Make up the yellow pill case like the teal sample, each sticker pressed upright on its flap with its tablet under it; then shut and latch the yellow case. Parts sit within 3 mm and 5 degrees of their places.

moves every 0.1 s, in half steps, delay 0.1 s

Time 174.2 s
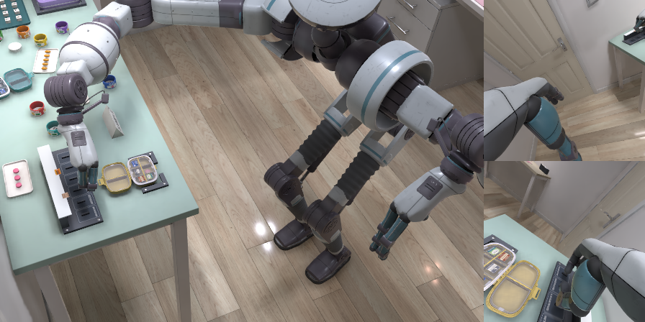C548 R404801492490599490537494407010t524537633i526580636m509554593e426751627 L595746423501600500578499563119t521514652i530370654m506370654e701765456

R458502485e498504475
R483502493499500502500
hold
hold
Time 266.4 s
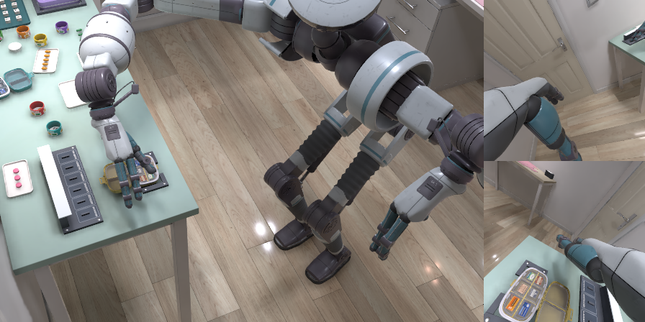C548 R432801502500600500537500407033t578625592i536675622m506683633e427742638 L595746423500600500578499563119t521514652i530370654m506370654e701765456

Rt496484512i489451532m499449523
Rt488466517i488413533m500391505
Rt475451512i493405518m502382462
Rt460444496i500428501m503425441
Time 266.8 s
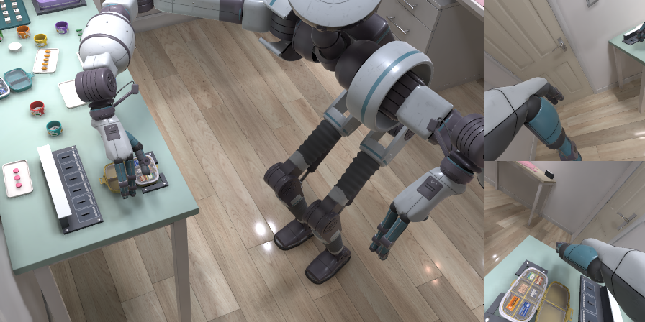C548 R432801502500600500537500407000t563597608i524595659m506580640e427742638 L595746423500600500578499563119t521514652i530370654m506370654e701765456

Rt469461495i502465495m502475455
Rt481479493i501486496
Rt491496495i501497499m500498494
R502500501t495499495i501496499
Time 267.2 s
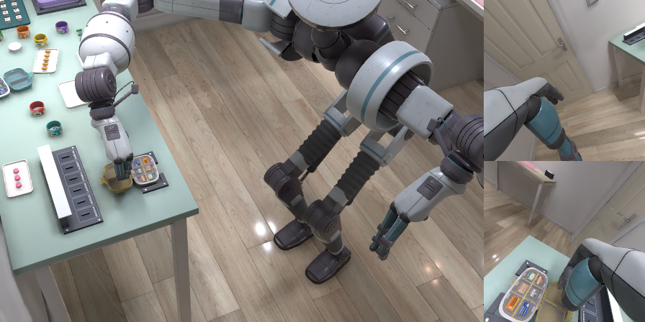C548 R432801502500600500537500407000t533554605i525562654m508555595e427742638 L595746423500600500578499563119t521514652i530370654m506370654e701765456

R507504506495500497500t497501496
R513506514487500494500t497501495
R517510521479500492500t499501498
R523512523475500491500t499501498
